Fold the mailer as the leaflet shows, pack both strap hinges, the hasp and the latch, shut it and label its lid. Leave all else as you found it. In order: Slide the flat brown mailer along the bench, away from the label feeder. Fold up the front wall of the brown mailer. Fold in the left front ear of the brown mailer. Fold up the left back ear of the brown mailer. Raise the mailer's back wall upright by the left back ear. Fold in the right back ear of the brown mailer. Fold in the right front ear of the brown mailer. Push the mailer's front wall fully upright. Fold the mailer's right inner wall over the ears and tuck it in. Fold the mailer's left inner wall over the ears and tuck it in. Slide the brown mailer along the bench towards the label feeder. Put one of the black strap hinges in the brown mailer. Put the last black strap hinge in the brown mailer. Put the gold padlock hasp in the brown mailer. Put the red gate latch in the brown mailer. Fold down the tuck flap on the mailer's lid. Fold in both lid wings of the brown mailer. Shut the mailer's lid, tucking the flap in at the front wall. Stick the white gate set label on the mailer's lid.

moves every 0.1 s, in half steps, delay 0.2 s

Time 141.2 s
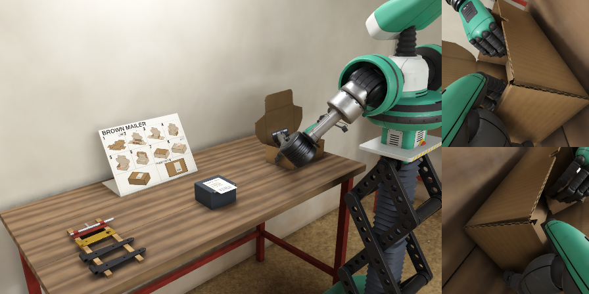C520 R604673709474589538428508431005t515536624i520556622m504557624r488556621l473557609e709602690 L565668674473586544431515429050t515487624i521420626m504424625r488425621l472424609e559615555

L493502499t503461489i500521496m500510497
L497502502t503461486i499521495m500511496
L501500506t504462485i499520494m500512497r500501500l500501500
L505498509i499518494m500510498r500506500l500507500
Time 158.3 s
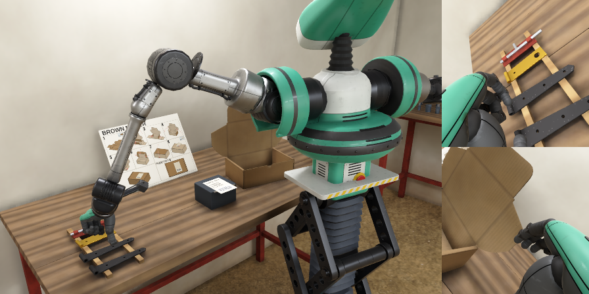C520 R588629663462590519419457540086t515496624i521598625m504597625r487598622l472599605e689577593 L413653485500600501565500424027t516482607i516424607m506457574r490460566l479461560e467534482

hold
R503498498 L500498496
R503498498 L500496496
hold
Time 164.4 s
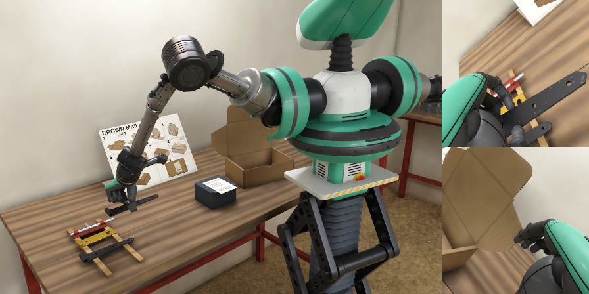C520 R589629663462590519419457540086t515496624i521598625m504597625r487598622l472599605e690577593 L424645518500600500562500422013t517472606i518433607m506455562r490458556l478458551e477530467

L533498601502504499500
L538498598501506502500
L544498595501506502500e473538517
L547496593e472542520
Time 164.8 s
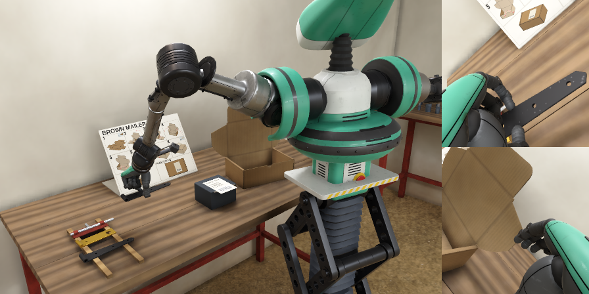C520 R589629663462590519419457540086t515496624i521598625m504597625r487598622l472599605e690577593 L430645540501600500560500420013t517472606i518433607m506455562r490458556l478458551e472535471

L552496590500504500500e473550517
L558498587500506500500
L562498582502506499500
L567498579503506501500
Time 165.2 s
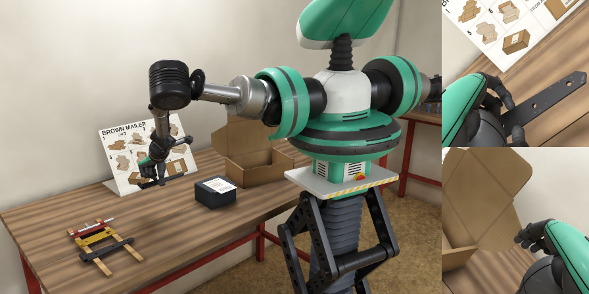C520 R589629663462590519419457540086t515496624i521598625m504597625r487598622l472599605e690576593 L440645560500600500557500418013t517472606i518433607m506455562r490458556l478458551e467544474

L572498579503506501500
L573498578500506500500
L572498576500506500500
L571498577502506499500
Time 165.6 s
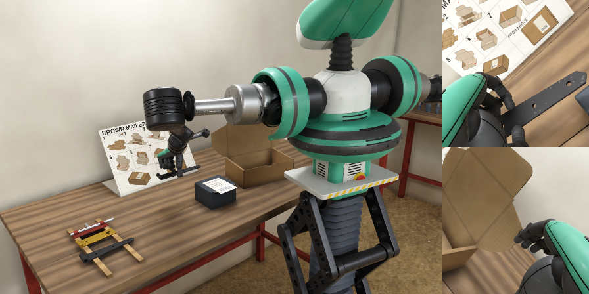C520 R589629663462590519419457540086t515496624i521598625m504597625r487598622l472599605e690576593 L455645578500600500553500415013t517472606i518433607m506455562r490458556l478458551e462561479

L571498577502506499500
L573500578500506500500
L575500577500506500500
L575498577500506500500
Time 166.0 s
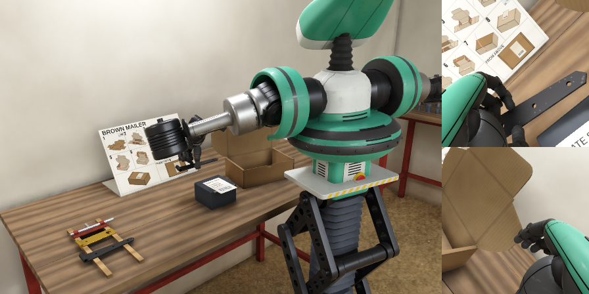C520 R589629663462590519419457540086t515496624i521598625m504597625r487598622l472599605e690576593 L471645595501600500549500413013t517472606i518433607m506455562r490458556l478458551e461583491

L576500574502506499500
L580500570t502491497i500508497r500499500e532548585
L583502563501502502500e536540585
L588502559501502502500e543536581
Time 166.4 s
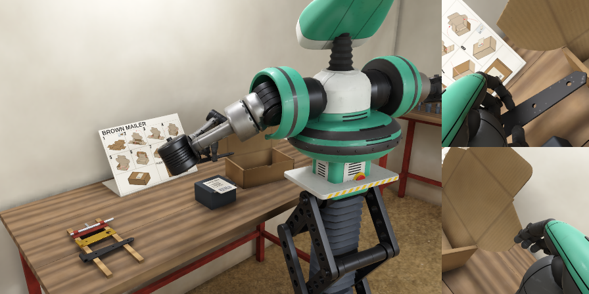C520 R589629663462590519419457540086t515496624i521598625m504597625r487598622l472599605e690576593 L487645612500600500544500410013t517472606i518433607m506455562r490458556l478458551e467600509

L592500554e550530577
L594502550e554526575
L594504550e557520574
L589510549501500497500e558516566
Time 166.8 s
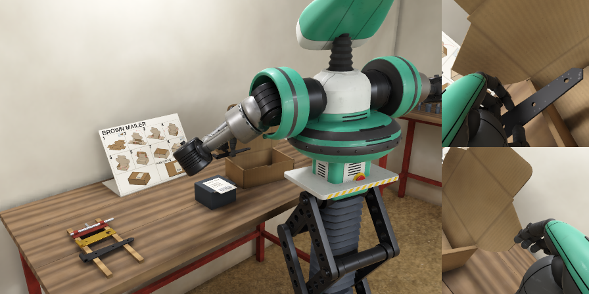C520 R589629663462590519419457540086t515496624i521598625m504597625r487598622l472599605e690576593 L506645626500600500543500410013t518472606i517433607m506455562r490457556l478458551e476608527

L577518544
L552544528500500500500
L528566514
L510584506
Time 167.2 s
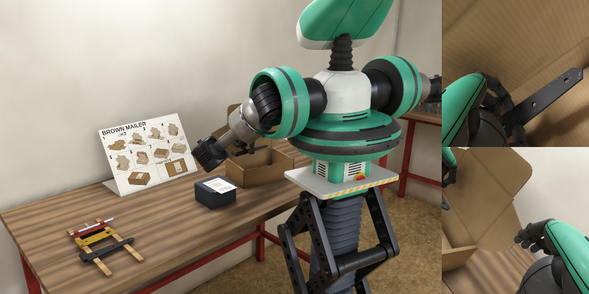C520 R589629663462590519419457540086t515496624i521598625m504597625r487598622l472599605e690576593 L525648636500600500543500410013t518472606i517433607m506455562r490457556l478458551e488612542

L500588500
L499580498
L497568499e510512494
L499556498e508508498
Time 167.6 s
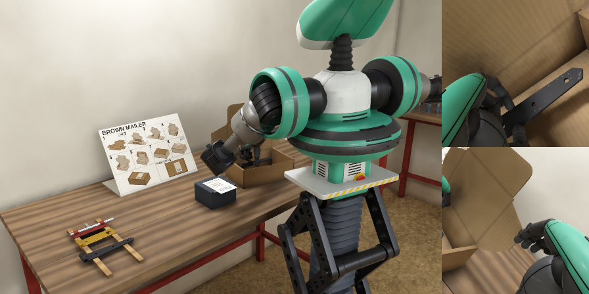C520 R589629663462590519419457540086t515496624i521598625m504597625r487598622l472599605e690576593 L529664638500600500543500410013t519472606i517433607m506455562r490457556l478458551e494616542

L499542498
L500522500
Lt500492497i501507498
L499506498t500495498i501504499m500500501l500500501
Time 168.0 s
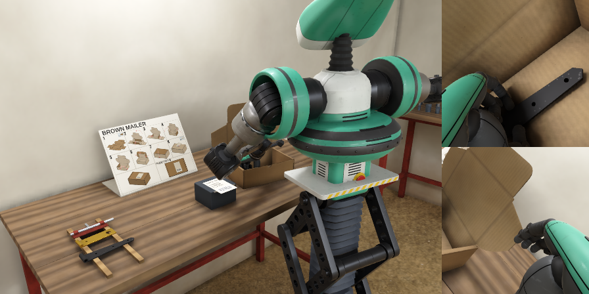C520 R589629663462590519419457540086t515496624i521598625m504597625r487598622l472599605e690577593 L528677639500600500543500410013t519472606i517433607m506455562r490457556l478458551e496619541

Lt499497499i500502500m500501503r500501502l501501502
Lt500498499m500501502
Lt500499500i500501500m500500499r500500499l500500499
L498502497t500501500i500499500
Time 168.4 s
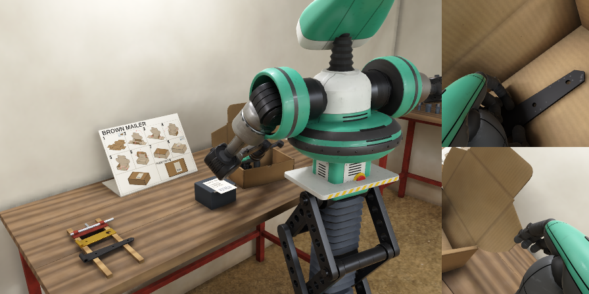C520 R589629663462590519419457540086t515496624i521598625m504597625r487598622l472599605e690577593 L529677639500600501543501410013t518472606i518433607m506455564r490457556l478458552e497619541

L498492497i500499500
L499478498t500502500i500498500
L500454500t500503500i500498500
L501432497t499507501i499494500m500501503r500501502l501501502
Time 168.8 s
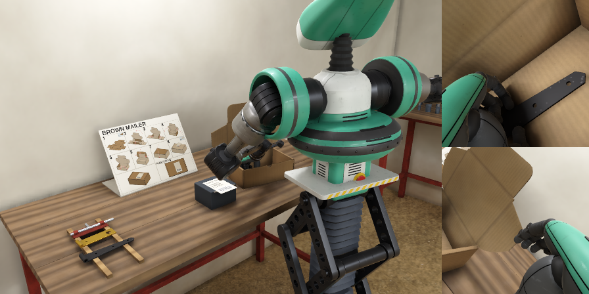C520 R589629663462590519419457540086t515496624i521598625m504597625r487598622l472599605e690577593 L528677638500600500543500410014t518473606i517432607m506455563r490457556l478458551e496619541

L498414497t499508501i499494501m500501507r500502506l501502505
L494410494t499505500m500502507r500500505l501501504e475476509
L482420487i500497500m500500506r500501503l501502504
L463438479i500499500m500500505r500500502l501502503
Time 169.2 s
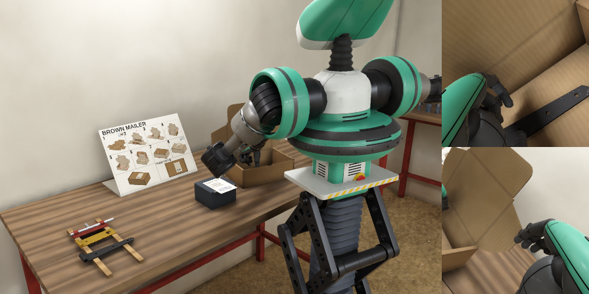C520 R589629663462590519419457540086t515496624i521598625m504597625r487598622l472599605e690577593 L528663638500600501543501410023t517480607i517427607m506456566r490459558l478460553e494616541

L443460468r500500502
L426478457r500500502l500500502
L413490450m500500501r500500502
L409494448r500500502e442474429
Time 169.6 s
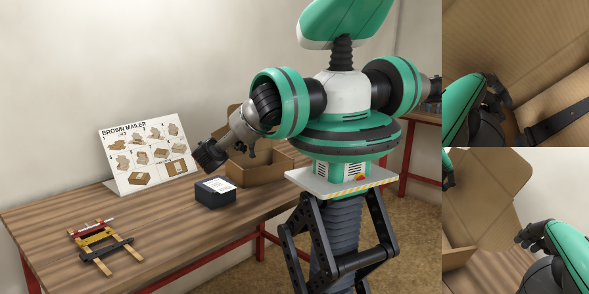C520 R589629663461590518419457540086t515496624i521598625m504597625r487598622l472599605e690577593 L521650634500600500543500410026t517482606i516424607m506457573r490459562l479462557e486612538

L410496445r500500502l500499501e445468425
L413498443e452466422
L416498439500498500500r500501501e458462420
L419498433500496500500e461454418
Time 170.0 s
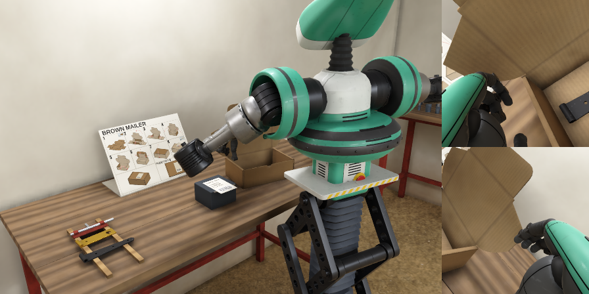C520 R589629663461590519419457540086t515496624i521598625m504597625r487598622l472599605e690577593 L502648622500600500543500410026t517482606i516424608m506457574r490459565l478461559e474607523

L422500426498494501500e465446417
L426500425498494501500
L427498426500494500500
L429498425500494500500
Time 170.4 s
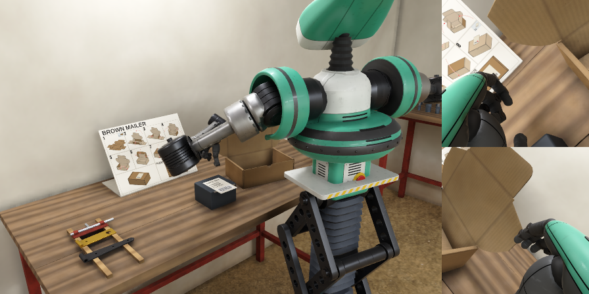C520 R589629663462590519419457540086t515496624i521598625m504597625r487598622l472599605e690577593 L484648608500600500546500411026t517482606i516424608m506457574r490460566l478461559e465597505

L428498424498494501500
L426500425498494501500
L427500426500494500500
L427500426500494500500
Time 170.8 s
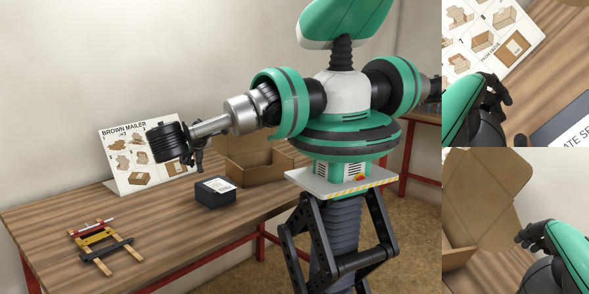C520 R589629663462590519419457540086t515496624i521598625m504597625r487598622l472599605e690577593 L468648591500600500550500413026t517482606i516424608m506457574r490460566l478461559e461580488

L428500424
L428500424500494500500
L429500423500494500500
L430502420497494499500
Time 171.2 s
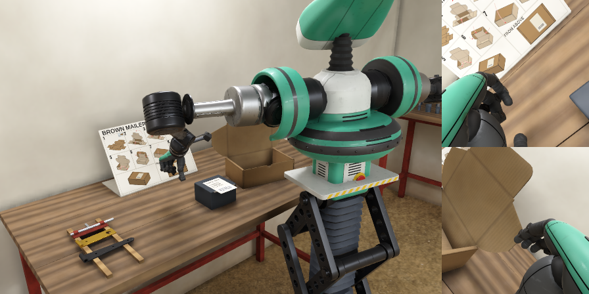C520 R589629663462590519419457540086t515496624i521598625m504597625r487598622l472599605e690577593 L452648575500600500553500415026t517482606i516424608m506457574r490460566l478461559e462559479

L434502418497494499500
L435502417500494500500
L437504416
L441504414500496500500
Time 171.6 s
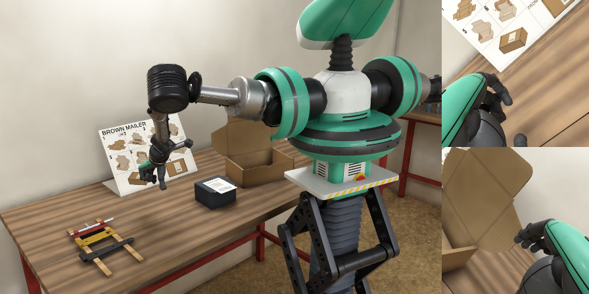C520 R589629663462590519419457540086t515496624i521598625m504597625r487598622l472599605e690577593 L437649557500600500557500418026t517482606i516424608m506457574r490460566l478461559e466544476

L444506412498494501500
L445506409498494501500
L445506409500496500500
L445506409500496500500
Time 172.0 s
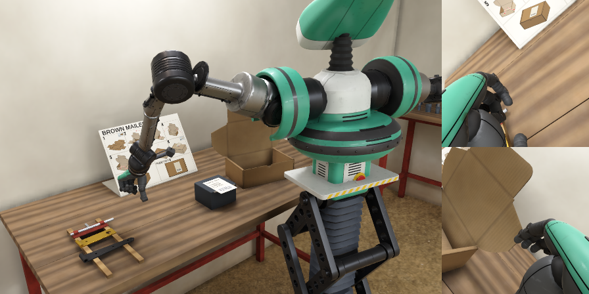C520 R589629663462590519419457540086t515496624i521598625m504597625r487598622l472599605e690577593 L424650538500600500560500420026t517482606i516424608m506457574r490460566l478461559e470538473

L445506409500496500500
L445506409500494500500
L447508408
L452506419500496500500
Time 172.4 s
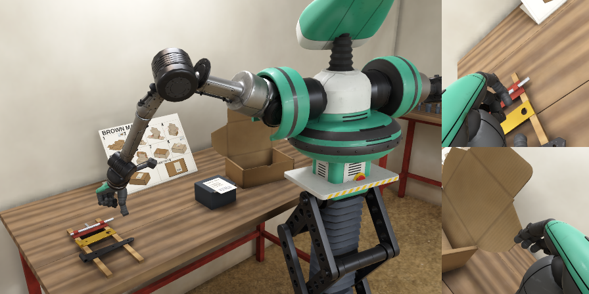C520 R589629663462590519419457540086t515496624i521598625m504597625r487598622l472599605e690577593 L412651518500600500563500422026t517482606i516424608m506457574r490460566l478461559e470537473

L471502452
L489500485498498501500
L500500500
hold
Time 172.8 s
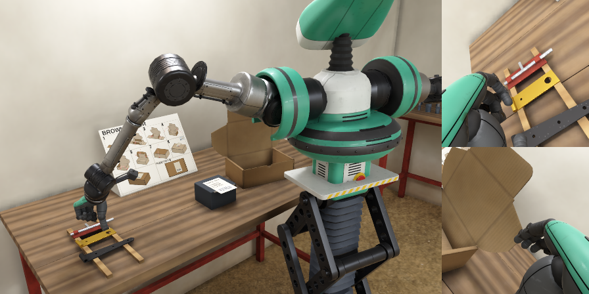C520 R589629663462590519419457540086t515496624i521598625m504597625r487598622l472599605e690577593 L403652502500600501565500424026t517482606i516424608m506457574r490460566l478461559e469540473

hold
L500506500
L502540499t499498500i500502500
L506574499t500496499i501504499m500500498r500500498l501500499
